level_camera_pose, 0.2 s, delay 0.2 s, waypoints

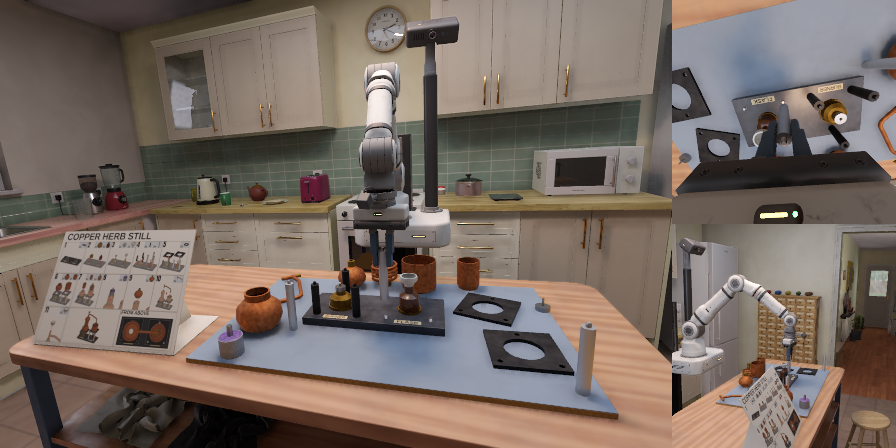R 87 234 711, 0 100 0, -93 0 37, 18. Base. Camera 402, -1 20 98, 100 7 0
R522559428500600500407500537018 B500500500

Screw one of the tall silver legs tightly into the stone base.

R522566427500600500407500536011
